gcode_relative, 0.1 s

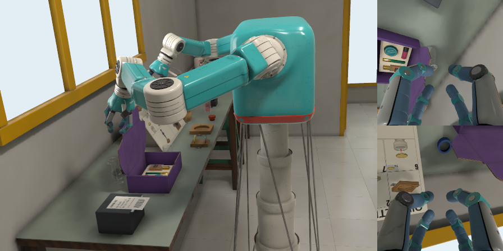R 507 -180 300, 53 23 -81, 54 65 54, 30, tips 0 -22 123, 22 0 123, 0 22 123, -22 0 123. L 498 234 277, 38 -16 -91, 35 93 -2, 34, tips 0 25 123, 22 0 123, 0 -22 123, -22 0 123. Base. Camera -6 1446 685, 20 -93 -31, -98 -19 -8

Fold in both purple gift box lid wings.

T1 G91 G1 X0.0 Y6.7 Z-5.0 A-3.7 B-0.3 C6.5 S30.0
T2 G91 G1 X1.2 Y-2.9 Z-1.3 A0.9 B1.5 C-2.0 S31.9
T2 M100 (thumb) 0.0 -2.4 0.1
T2 M100 (index) 2.1 0.0 0.8
T2 M100 (middle) 0.0 -2.1 0.7
T2 M100 (ring) -1.6 0.0 0.8
